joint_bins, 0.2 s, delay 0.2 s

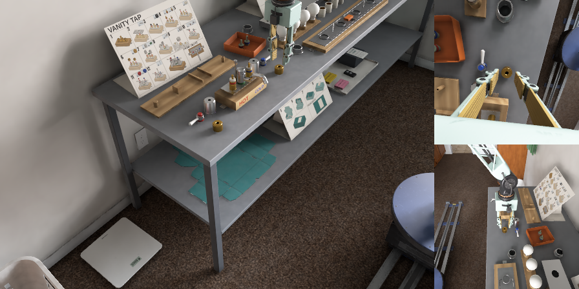R joints -16 48 98 0 34 -74, 815 221 879, 0 0 -100, -100 0 0, 50. Torso joints 151. Base. Camera -37 1519 1842, 50 -52 -69, -75 -66 -5

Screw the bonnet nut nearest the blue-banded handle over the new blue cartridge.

128 132 129 128 124 128 72 128 128 128 128
